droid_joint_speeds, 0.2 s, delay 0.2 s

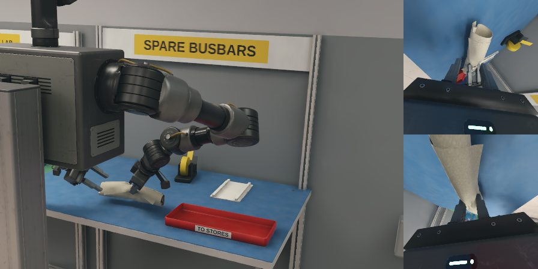R joints 69 27 -107 114 -26 -35 53, 454 -6 952, 31 57 -76, -93 1 -37, 23. L joints 31 45 -85 133 9 -55 -11, 395 93 975, 58 -53 -62, 75 5 66, 44. Torso joints 880. Base. Camera -820 -798 1514, 89 38 -23, 40 -92 4

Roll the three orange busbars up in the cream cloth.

[0.12, -0.06, 0.09, -0.26, -0.32, 0.69, 0.43, 0.87, -0.58, -0.65, 0.12, -0.34, 1.18, 0.64, -1.89, 0.60, 0.003, 0.000, 0.000, 0.00]
